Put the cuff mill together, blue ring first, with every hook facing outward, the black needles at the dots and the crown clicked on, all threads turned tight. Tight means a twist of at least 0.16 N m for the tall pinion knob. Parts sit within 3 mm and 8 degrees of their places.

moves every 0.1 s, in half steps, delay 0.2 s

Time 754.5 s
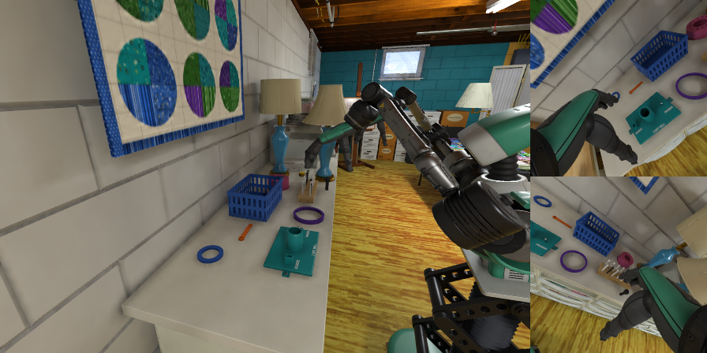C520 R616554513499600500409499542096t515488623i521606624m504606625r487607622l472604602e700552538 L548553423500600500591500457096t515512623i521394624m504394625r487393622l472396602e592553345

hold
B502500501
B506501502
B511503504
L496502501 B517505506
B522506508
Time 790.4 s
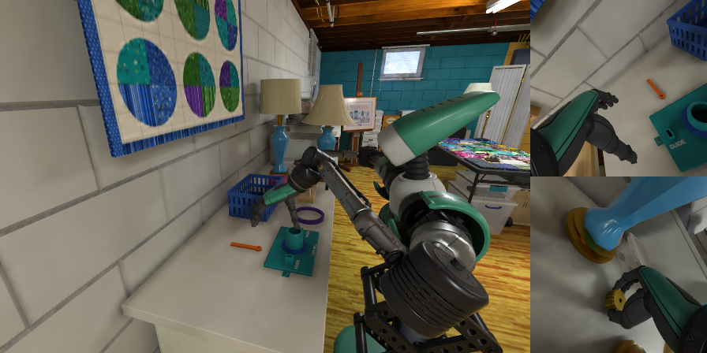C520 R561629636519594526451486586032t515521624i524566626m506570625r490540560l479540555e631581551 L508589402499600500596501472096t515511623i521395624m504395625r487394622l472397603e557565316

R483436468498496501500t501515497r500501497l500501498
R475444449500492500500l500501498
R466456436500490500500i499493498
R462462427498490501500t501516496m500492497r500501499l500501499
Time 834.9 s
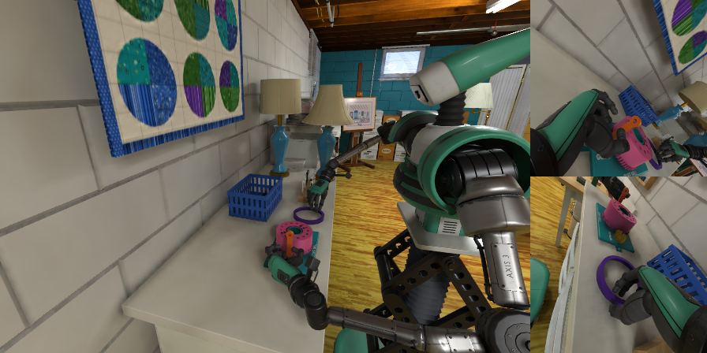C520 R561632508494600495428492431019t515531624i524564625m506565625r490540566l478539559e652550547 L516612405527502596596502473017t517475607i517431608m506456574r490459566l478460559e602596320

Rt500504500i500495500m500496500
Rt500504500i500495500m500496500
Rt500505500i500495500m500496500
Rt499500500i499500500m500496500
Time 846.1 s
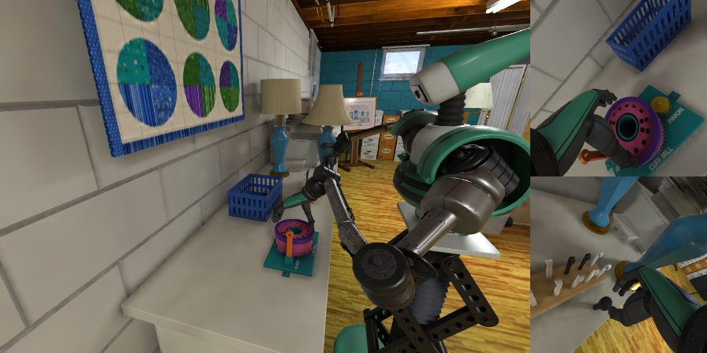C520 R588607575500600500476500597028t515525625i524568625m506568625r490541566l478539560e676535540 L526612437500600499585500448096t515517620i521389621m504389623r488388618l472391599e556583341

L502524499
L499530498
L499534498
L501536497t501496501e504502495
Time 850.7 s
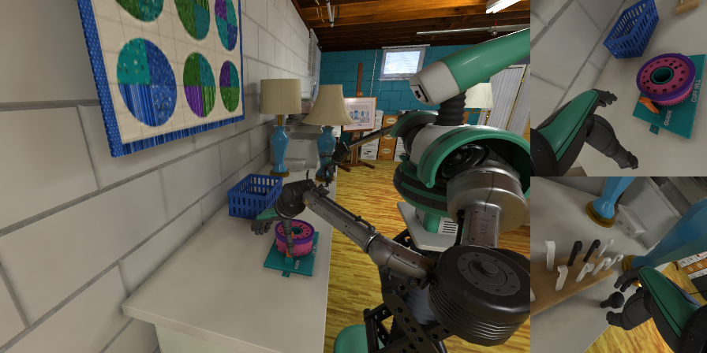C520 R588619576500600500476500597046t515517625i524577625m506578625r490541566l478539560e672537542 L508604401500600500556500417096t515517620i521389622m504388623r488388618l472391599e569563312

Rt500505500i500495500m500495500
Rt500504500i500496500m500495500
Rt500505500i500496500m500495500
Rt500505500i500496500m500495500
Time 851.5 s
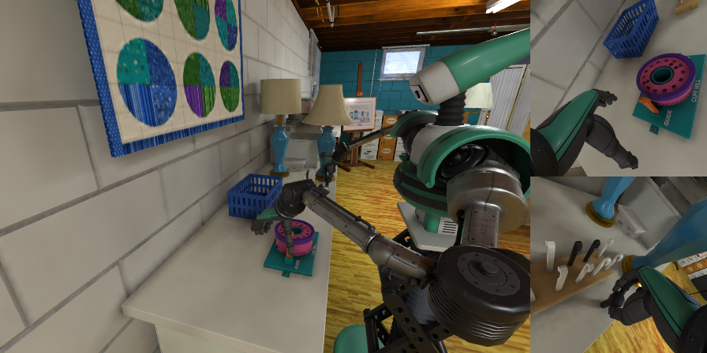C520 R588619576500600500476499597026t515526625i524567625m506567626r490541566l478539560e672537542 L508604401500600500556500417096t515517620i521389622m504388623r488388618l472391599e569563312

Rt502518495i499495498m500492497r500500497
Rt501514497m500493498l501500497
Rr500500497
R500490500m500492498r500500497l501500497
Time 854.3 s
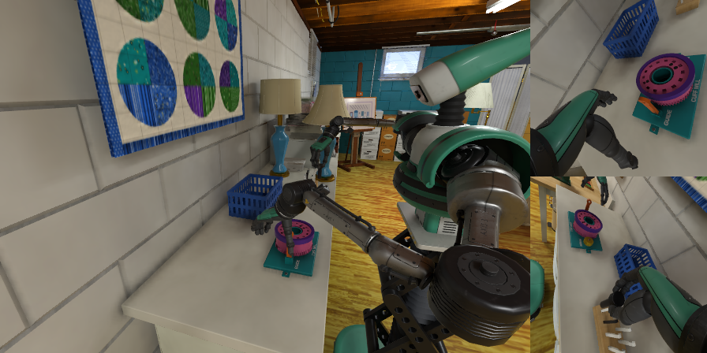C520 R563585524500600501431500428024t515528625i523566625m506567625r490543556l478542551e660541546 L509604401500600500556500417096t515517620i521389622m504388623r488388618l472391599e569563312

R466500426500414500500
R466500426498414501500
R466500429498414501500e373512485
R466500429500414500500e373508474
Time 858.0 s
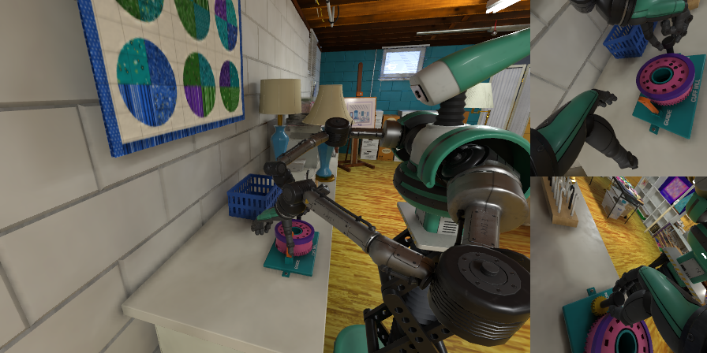C520 R531609458502600500592498540024t515528625i524566625m506567626r490543556l478542551e571540492 L509604401500600500556500417096t515517620i521389622m504388623r488388618l472391599e569563312

R501500502500558500500
R499500503500584500500e511510536
R499500503500600500500
R499500503500606500500
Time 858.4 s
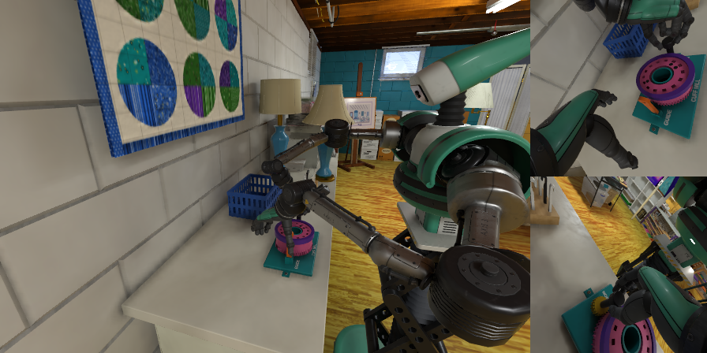C520 R531609458502600499600499505024t514528625i524566625m506567626r490543556l478542551e572542496 L509604401500600500556500417096t515517620i521389622m504388623r488388618l472391599e569563312

R501500502500608500500t503517495e535502583
R501500502500608500500
R499500503500610500500e556488592
R499500503500610500500
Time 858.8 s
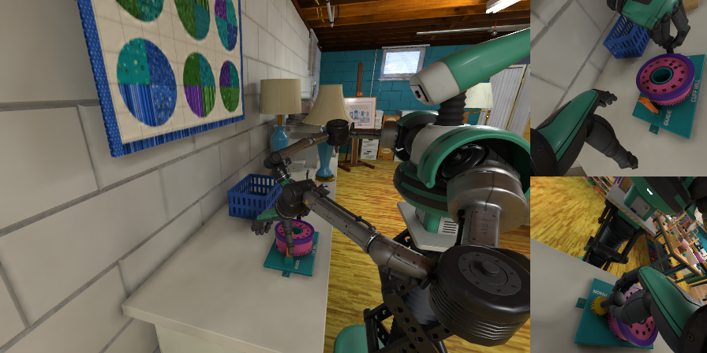C520 R531609459501600499568499426024t514528625i524566625m506568626r490543556l478542551e578542512 L509604401500600500556500417096t515517620i521389622m504388623r488388618l472391599e569563312

R502500503501610502500e568474582
R502500503499608503500
R502500503499606503500e561450553
R502500503498596501500
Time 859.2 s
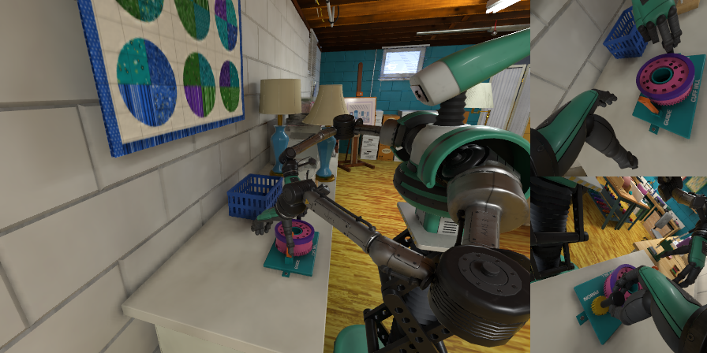C520 R531609459499600499496499400024t515529624i524567625m506568626r490543556l478542551e592538528 L509604401500600500556500417096t515517620i521389622m504388623r488388618l472391599e569563312

R501500502501584502500
R501500502501572502500e507404475
R502500503501552502500
R501500504502536499500
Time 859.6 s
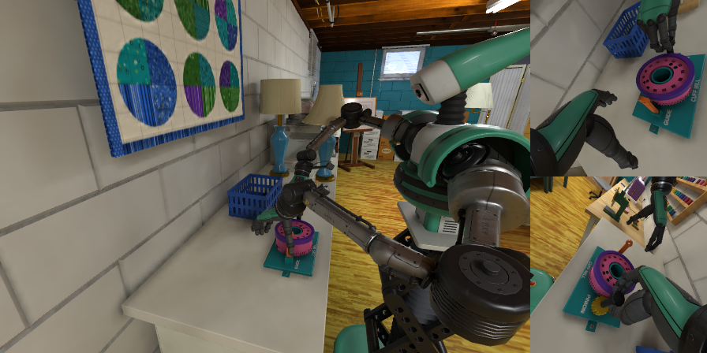C520 R531609458498600499445498416024t515529624i524567625m506568626r490543556l478542551e597522530 L509604401500600500556500417096t515517620i521389622m504388623r488388618l472391599e569563312

R499500506502528499500e487424443
R502502506502526499500e489440449
R503502505502526499500
R504502502502526499500
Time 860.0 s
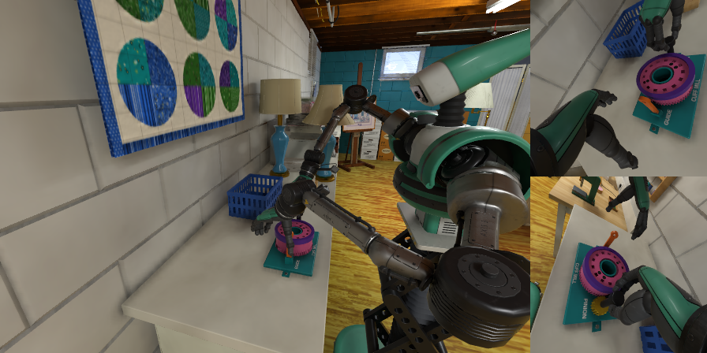C520 R531609458498600499426498433024t516529624i524567625m506568626r490543556l478542551e595507520 L509604401500600500556500417096t515517620i521389622m504388623r488388618l472391599e569563312

R502502503503528501500
R502502503503534501500
R504502502503556501500
R501502502503580501500e488572525
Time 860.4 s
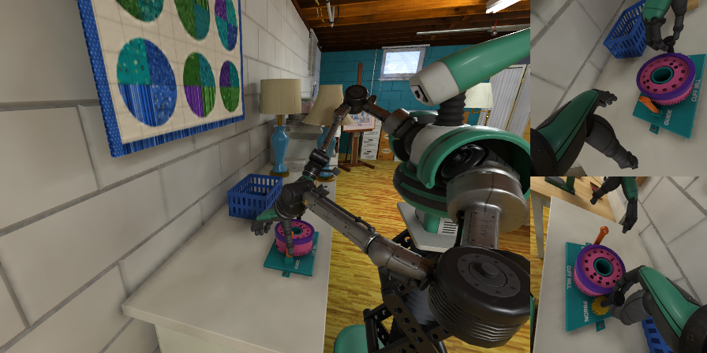C520 R532609458498600500412498452024t515529624i524567625m506568626r490543556l478542551e597513525 L509604401500600500556500417096t515517620i521389622m504388623r488388618l472391599e569563312

R501500502503598501500
R501500502502606499500e446532457
R501500502503610501500t500515495i499490497m500489496
R501500502503610501500e434516422
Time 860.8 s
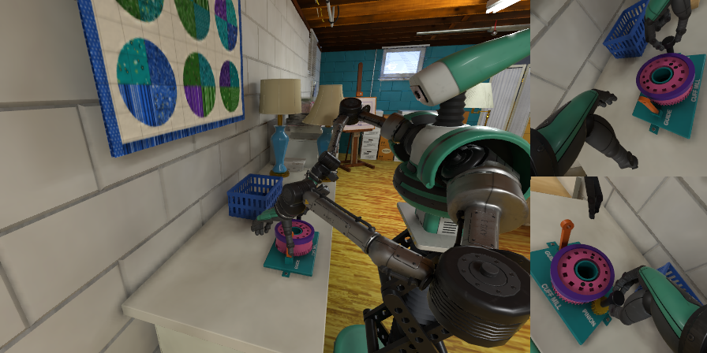C520 R531609458499600500401499510024t516529624i524567625m506568626r490543556l478542551e591523524 L509604401500600500556500417096t515517620i521389622m504388623r488388618l472391599e569564312

R500500500502610499500
R500500500502608499500
R500500500502608499500e456534429
R501500502502608499500e462522431
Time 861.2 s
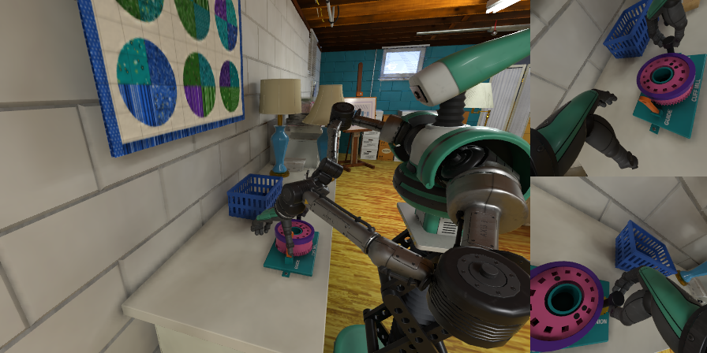C520 R531609458499600501446499584024t515528624i525566625m507567625r490543556l478542551e578529509 L508604401500600500556500417096t515517620i521389622m504388623r488388618l472391599e569563312

R500498500502596499500t501518495i498493498m499491497
R500498500502578499500
R501498502502548499500
hold
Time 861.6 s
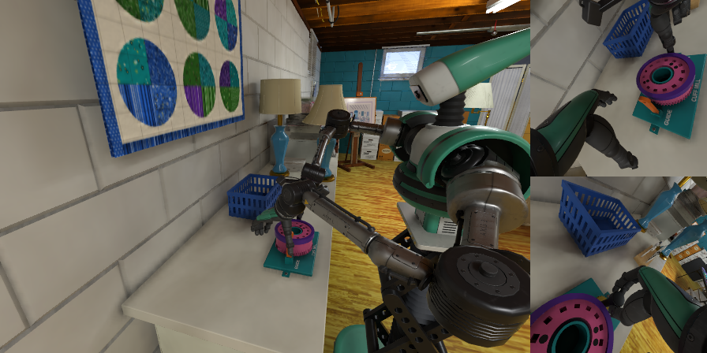C520 R531609458501600502502498600024t515528624i524566625m506567625r490543556l478542551e573534498 L508604401500600500556500417096t515517620i521389622m504388623r488388618l472391599e569563312

hold
Rt501515496m500492497
Rt500506499i500497500m500497499
Rt500499500i500501500m500501500
Rt500499500i500501500
Rt500499500i500502500m500502500
Rt500498500i500502500m500502500
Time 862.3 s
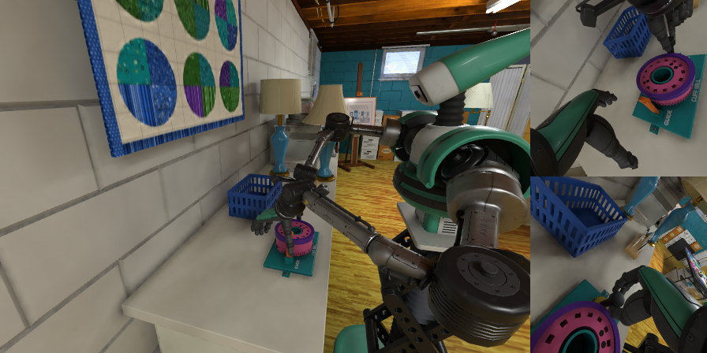C520 R531609458502600502511498599027t515526625i524567625m506568626r490543556l478542551e572535496 L508604401500600500556500417096t515517620i521389622m504388623r488388618l472391599e569563312

R500500500t499498500i500503500m500503500
Ri500502500
Rt500498500i499500500r500499502l500499501
Ri499500500r500499504l501497503
R502500499498498501500t500499500l501498505
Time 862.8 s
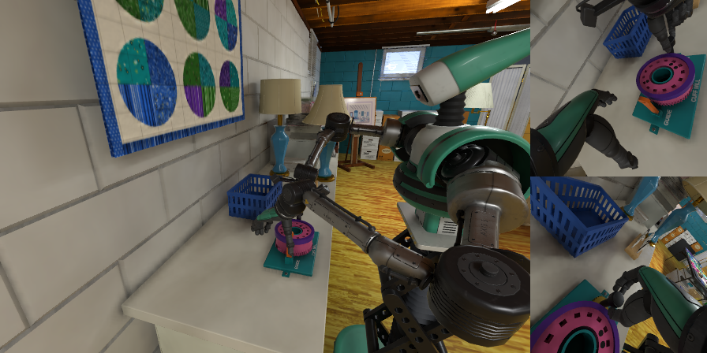C520 R531609458501600502510498599032t515523625i524570625m506571626r490543556l478542551e572535496 L509604401500600500556500417096t515517620i521389622m504388623r488388618l472391599e569563312

R502500499497478502500i500501500r500499506e505484511
R501498502497450502500l500500502
R502498503497422502500r500499505l500500502
R504498502497404499500r500500502e527464549
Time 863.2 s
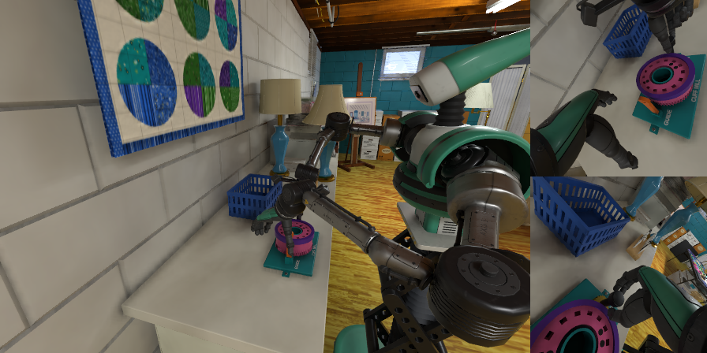C520 R531609458500600501499499600034t515522625i523570625m506571626r490541562l479539556e573533499 L508604401500600500556500417096t515517620i521389622m504388623r488388618l472391599e569563312

R504500502500396500500r500500502l500500502
R502500503500392500500
R503500501497392499500l500500502e552474576
R501498502497392499500
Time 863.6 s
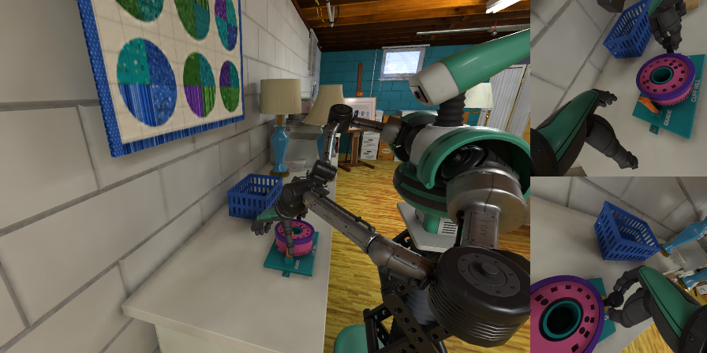C520 R531609458500600501435500576034t515522625i523571625m506571626r490541566l478539558e580526511 L509604401500600500556500417096t515517620i521389622m504388623r488388618l472391599e569564312

R501498502498392501500e562482569
R502500503498392501500
R502500503497396499500e555486547
R501500504497400499500e536470521
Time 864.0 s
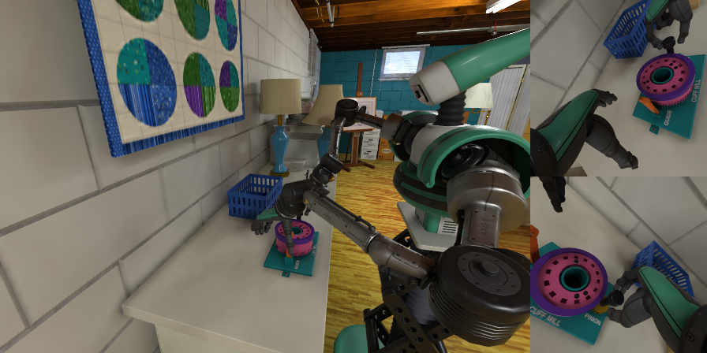C520 R532609458500600501400500498034t515522625i524572625m506571626r490541566l478539559e593522525 L509604401500600500556500417096t515517620i521389622m504388623r488388618l472391599e569564312

R499498503497416499500e516450491
R498498501497438499500
R496498501498452501500i500497500m501498499e501488494
R496498501499456503500e504542524
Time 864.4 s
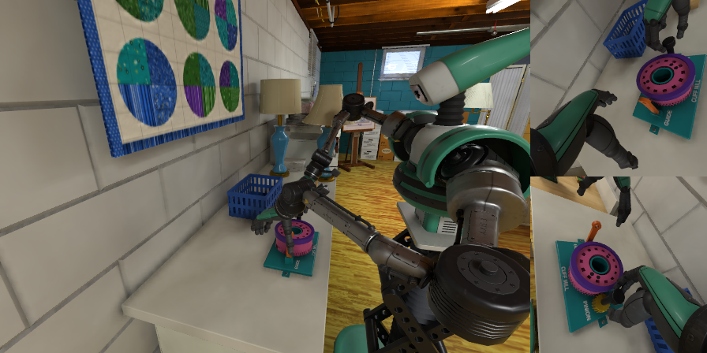C520 R532609459501600501420501441035t515522625i524573625m506572626r490541566l478539559e597514526 L508604401500600500556500417096t515517620i521389622m504388623r488388618l472391599e569563312

R497498502498456501500
R499500503500446500500e511600544
R498500501500432500500i500501500e506622533
R499500503498422501500m500500501
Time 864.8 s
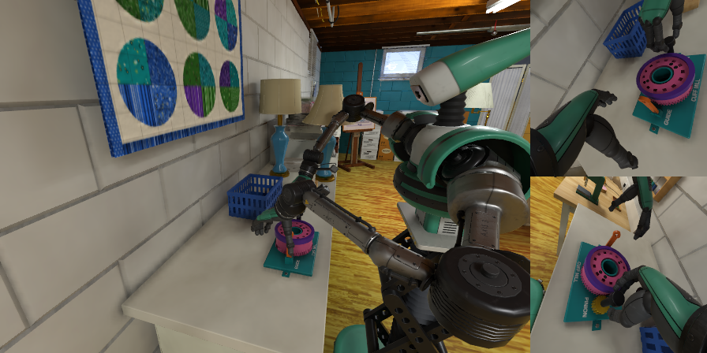C520 R531609458500600501444501417033t515522625i524570625m507571625r490541566l478539559e598527532 L509604401500600500556500417096t515517620i521389622m504388623r488388618l472391599e569563312

R498500501497410499500
R497498499498398501500
R499500498500392500500i500499500m499499500
R499500498500390500500e431518424
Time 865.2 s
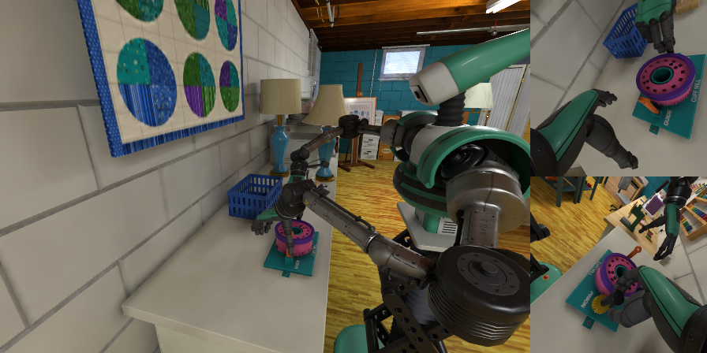C520 R531609459500600500504500400034t515522625i524572625m507571626r490541566l478539559e593544530 L509604401500600500556500417096t515517620i521389622m504388623r488388618l472391599e569563312

R499500498500390500500
R499500498500392500500e439498411
R499500498501392502500e445490409
R499500498501390502500
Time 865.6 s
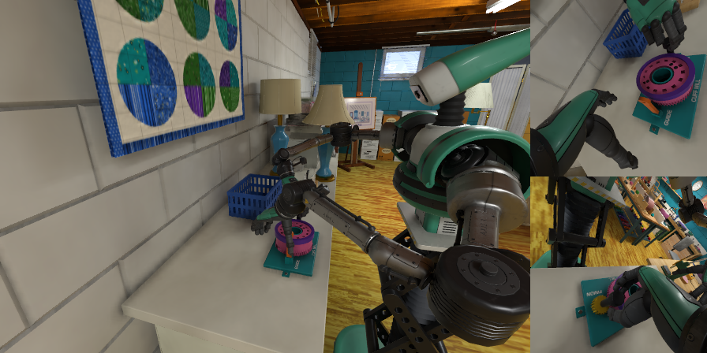C520 R531609459500600499567499426034t515522625i524571625m506571626r490541566l478539559e579547513 L508604401500600500556500417096t515517620i521389622m504388623r488388618l472391599e569563312

R500500500501390502500e465486422
R500500500504392502500
R498498501504406502500
R498498501503422501500e494482470
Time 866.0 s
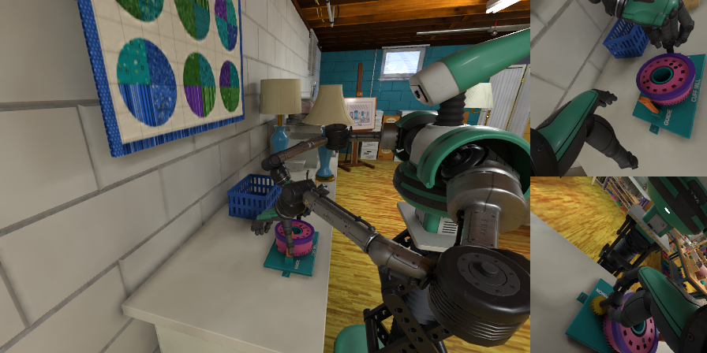C520 R531609458501600498600499494034t515522625i524571625m506571626r490541566l478539559e572545498 L509604401500600500556500417096t515517620i521389622m504388623r488388618l472391599e569563312

R499500503501454502500
R499500503501482502500
hold
hold
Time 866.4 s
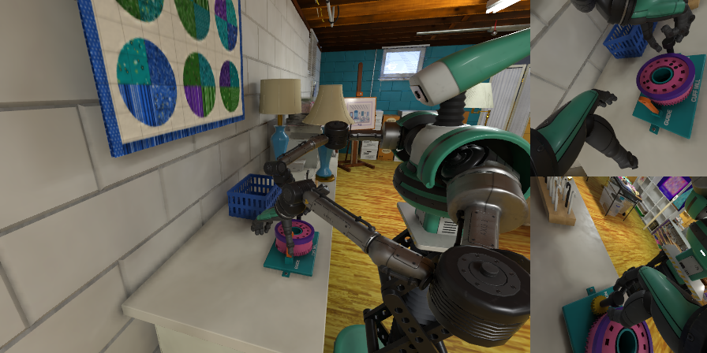C520 R531609458500600499592500539034t515522625i524571625m506571626r490541566l478539559e571543494 L509604401500600500556500417096t515517620i521389622m504388623r488388618l472391599e569563312

Rt500503500i500497500m501497500
Rt500506500i500495500m501494500
R502498499t500506500i500495500
Rt500506500i500494500m500499499
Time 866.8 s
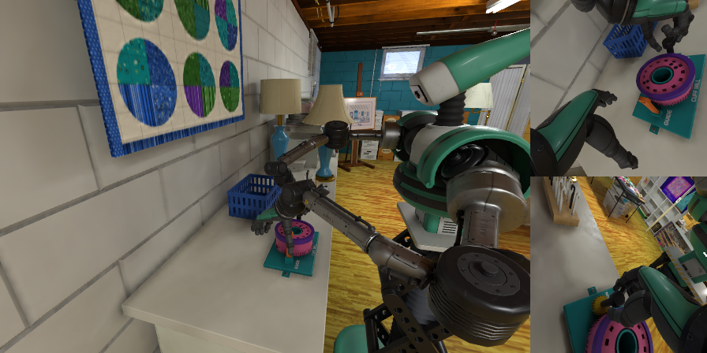C520 R531609458500600500592500540029t515525625i524569626m507569626r490541566l478539559e571543494 L509604401500600500556500417096t515517620i521389622m504388623r488388618l472391599e569563312

Rt500504499i500498499m499496498
Rt501510497i499496498m499493497r500500498l501500499
Rt501513496i499494498m500491497r500500497l501500497
hold
R500498500500502500500r500500497l501500497
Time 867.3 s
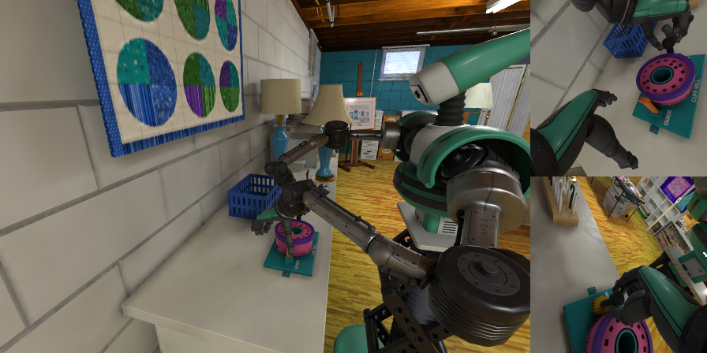C520 R531609458500600500592500540025t515528624i524567625m506568626r490541564l479539558e571543494 L509604401500600500556500417096t515517620i521389622m504388623r488388618l472391599e569563312

R500498500500524500500r499500497
R498500501500554500500l500500498
R499500503500580500500r500500497l500500498e509512530
R499500503500598500500
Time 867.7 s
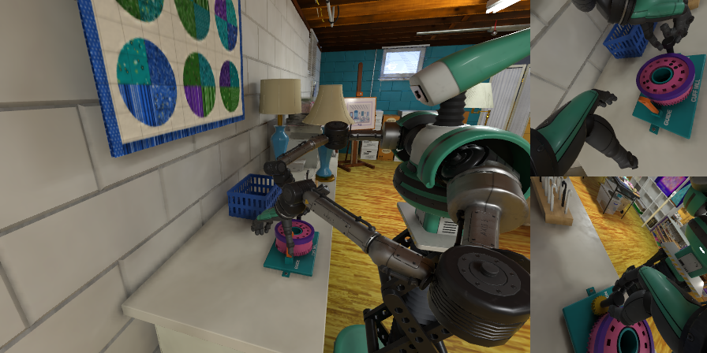C520 R531609458500600500599500515024t515528624i524567625m507568626r490540561l479539555e571544495 L509604401500600500556500417096t515517620i521389622m504388623r488388618l472391599e569563312

R499498503500608500500t501513496i498493498m499491497r500501497l500501498e524510566
R499498503500610500500t502515496i498492498m499490497
R499500503500610500500t502516496i498491498m499489497r500501498l500501498e546498587
R499498503500610500500r500501498l500501499
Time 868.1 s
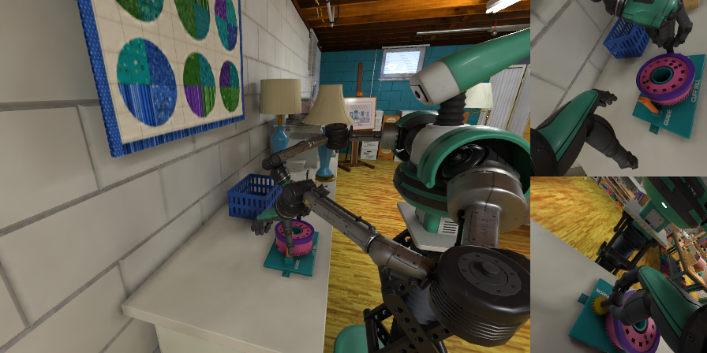C520 R531609459500600500582500443024t515528624i524567625m506568626r490541558l479540552e576546508 L509604401500600500556500417096t515517620i521389622m504388623r488388618l472391599e569563312

R499498503500610500500t502516495l500501499
R499500503501610502500t501516495m500489496r499501499l500501499e566484581
R501500504501608502500
R501500504501608502500e561462557
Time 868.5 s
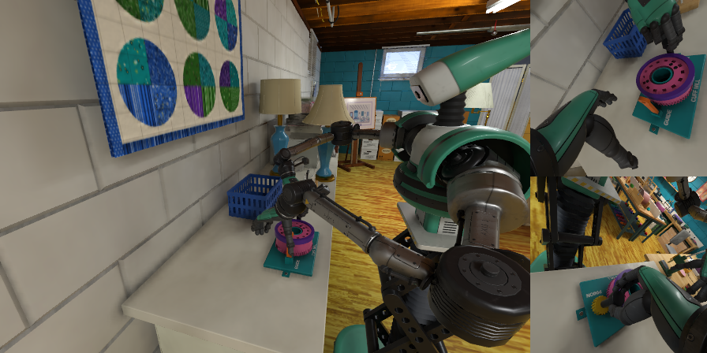C520 R531609459500600501517501401024t516529624i524567626m506568626r490542556l478541551e588544525 L509604401500600500556500417096t515517620i521389622m504388623r488388618l472391599e569563312

R501500502498596501500
R501500504499582503500e532438522
R501500504501574502500
R501500504503568501500
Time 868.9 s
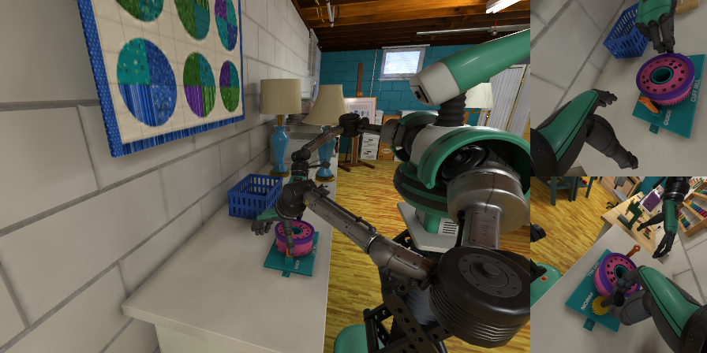C520 R531609458500600500459500409024t515529624i524567626m506568626r490542556l478542551e598535534 L509604401500600500556500417096t515517620i521389622m504388623r488388618l472391599e569563312

R502500503500562500500e505458494
R504500502500558500500e509496506
R504502502502564499500e507536514
R504502502502578499500e496556508 Le500500500
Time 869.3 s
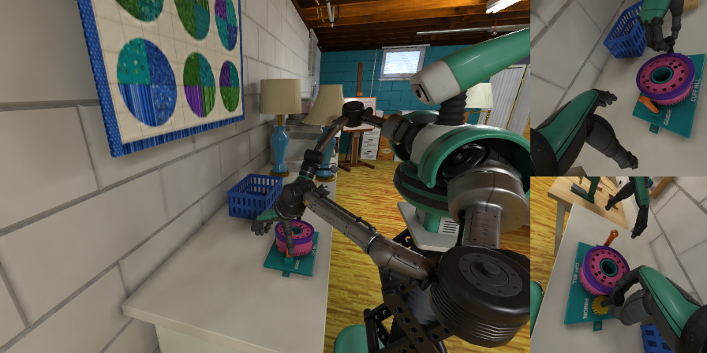C520 R532609458500600499423500437024t515529624i524567626m506568626r490542556l478542551e600527533 L509604401500600500556500417096t515517620i521389622m504388623r488388618l472391599e569563312

R502500503503594501500
R501500502503604501500
R501502502503608501500e439516450
R501500502503608501500
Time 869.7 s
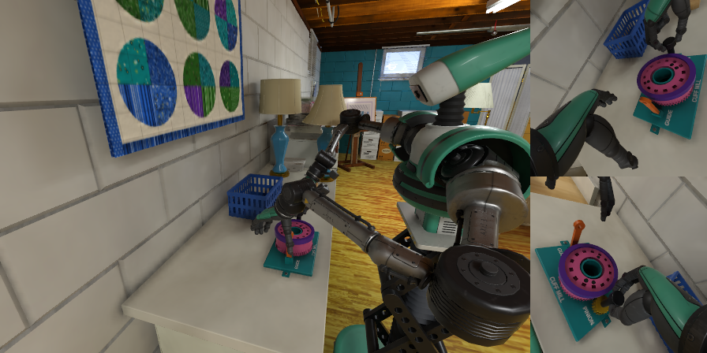C520 R531609458500600499400500495024t516529624i524567626m506568626r490542556l478542551e595536531 L509604401500600500556500417096t515517620i521389622m504388623r488388618l472391599e569563312

R500500500503608498500e431514424
R500500500503610498500e434508415
R501500502502610499500
R503500501502608499500t499517495m500491497r500501500e455512424
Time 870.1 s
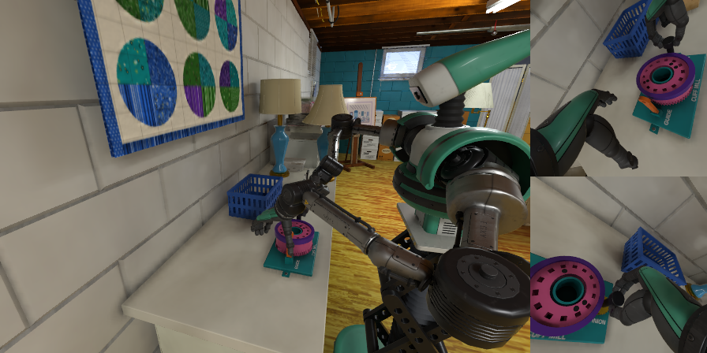C520 R531609458500600499426500568024t516528624i524566626m506567626r490542556l478542551e582538517 L508603401500600500556500417096t515517620i521389622m504388623r488388618l472391599e569563312

R500500500502604499500e464508430
R500500500503592498500e474500441
R503500501502574499500e481486452
R503500501500542500500
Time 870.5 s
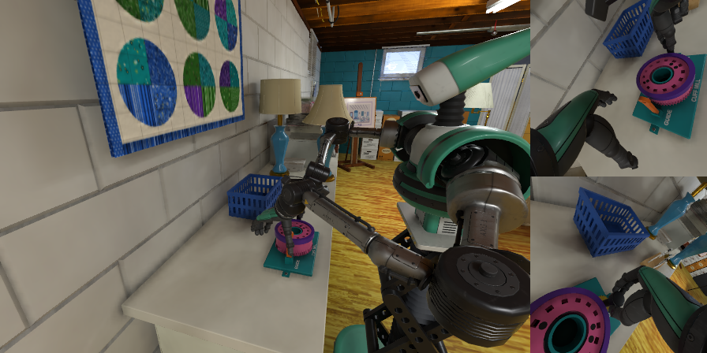C520 R531609458500600500498500600024t515528624i524566626m507567626r490543556l478542551e574541502 L508604401500600500556500417096t515517620i521389622m504388623r488388618l472391599e569563312

R503500501500514500500
hold
hold
Rt500508498i499496499m500495499
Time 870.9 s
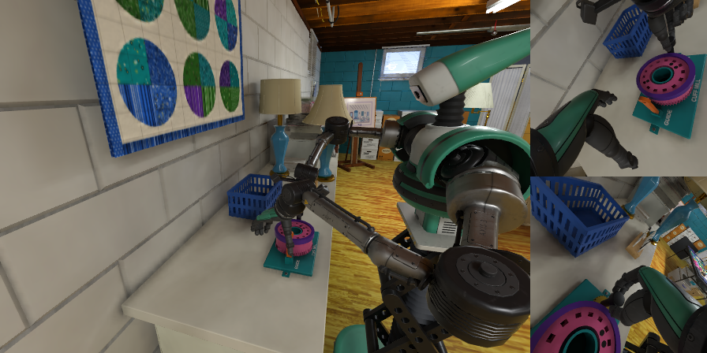C520 R531609458500600501511499599026t515527624i524567626m507568626r490543556l478542551e572539499 L508604401500600500556500417096t515517620i521389622m504388623r488388618l472391599e569563312

Rt500501500i500500501m500499500
Rt500499500i500501500m500501500
Rt500499500i500502500m500502500
Rt500498499i500502499m500502499
Rt499498500i500502500m500503500
Rt499497500i500503500m500503500
Rt500498500
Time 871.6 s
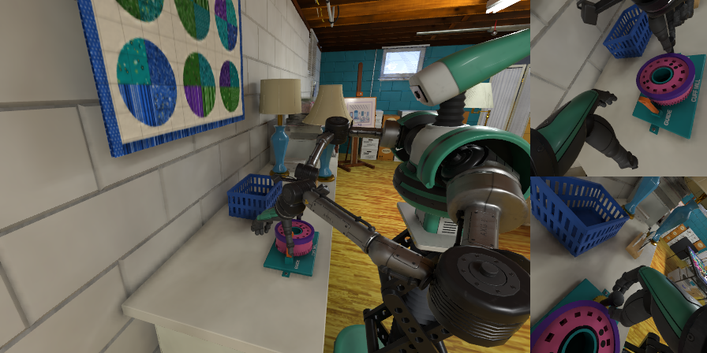C520 R531610458500600500510500599031t515524624i524570626m507571626r490543556l478542551e573539499 L509604401500600500556500417096t515517620i521389622m504388623r488388618l472391599e569563312

R500500500500486500500i500501500m500500499r500498503l500499504
R500500500500460500500r500499503l500499503e508482519
R501498502498430501500r500498506l501498505
R503498501498408501500r500500504l500500503e524464549
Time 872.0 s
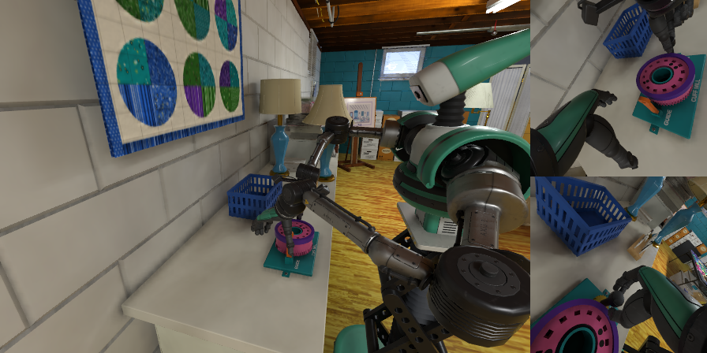C520 R531610458500600500497500600034t515523624i524571626m507572625r490542559l478541553e573537500 L508604401500600500556500417096t515517620i521389622m504388623r488388618l472391599e569564312

R504498502498396501500r500500504l500500503
R504500502500392500500r500500502l500500502e541466566
R502498503500392500500r500500502
R501498502498392501500r500500502l501500501e558472574
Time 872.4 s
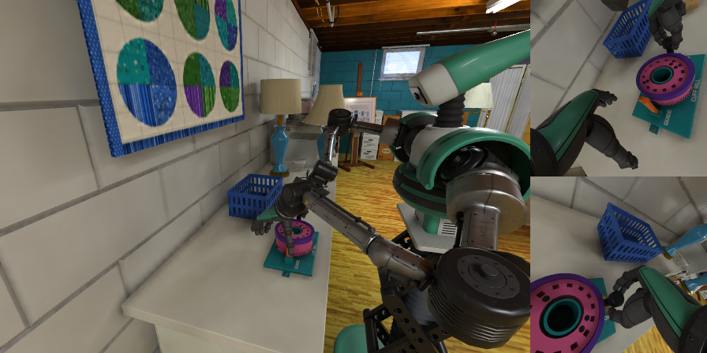C520 R531609458500600500425500566034t515523624i524571626m507571625r490541564l478540557e580531512 L509603401500600500556500417096t515517620i521389622m504388623r488388618l472391599e569564312

R504502502497392499500l501500501
R501500502497392499500r500499501e565488567
R501500504498394501500r500499501l500500501
R501500504497398499500l500499501e544480533
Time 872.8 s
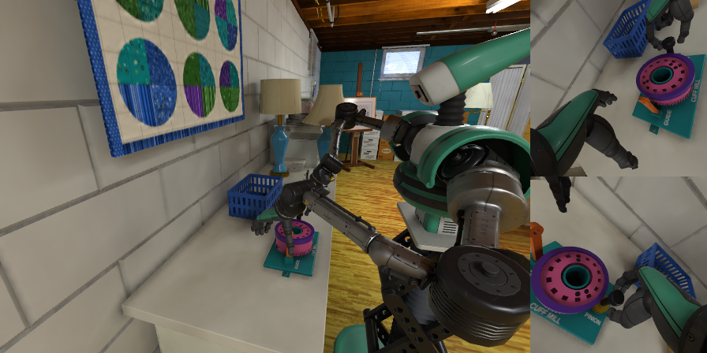C520 R532610458501600500400501504034t515523624i524572626m507572625r490541565l479540559e592526526 L509604401500600500556500417096t515517620i521389622m504388623r488388618l472391599e569563312

R499500503497408499500e522460504
R498498501497428499500i499498499m499499500
R496498501498442501500i499497499e504490499
R496496501498448501500m500498500e505540518
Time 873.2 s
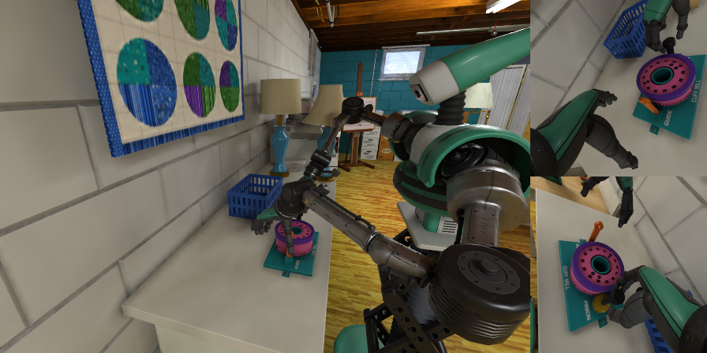C520 R532610459501600501419501442035t515523624i524573626m506572625r490540566l478539559e598520529 L509604401500600500556500417096t515517620i521389622m504388623r488388618l472391599e569563312

R497498502498448501500e509572530
R499500506500440500500
R499502503500430500500i501500500
R500500500498422501500
